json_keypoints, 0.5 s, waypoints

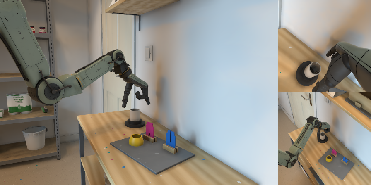R 663 96 941, -1 -2 -100, 99 -15 -1, 82, tips 19 -13 147, 20 125 148, 8 52 91, -13 48 81. Camera 68 -763 1201, 57 80 -19, 82 -58 1
{"arm": {"points": [663.8, 98.5, 1060.6, 612.0, 103.1, 941.0, 713.2, 88.1, 940.3], "thumb": [19.2, -12.6, 147.2], "index": [19.6, 125.5, 148.1], "middle": [7.9, 52.2, 90.6], "ring": [-13.2, 48.2, 80.8]}}

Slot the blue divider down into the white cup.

{"arm": {"points": [659.9, 78.6, 1063.3, 615.2, 82.3, 943.5, 702.8, 69.7, 943.2], "thumb": [19.2, -2.1, 148.8], "index": [19.6, 114.6, 149.9], "middle": [7.8, 52.0, 90.3], "ring": [-13.1, 48.8, 79.6]}}
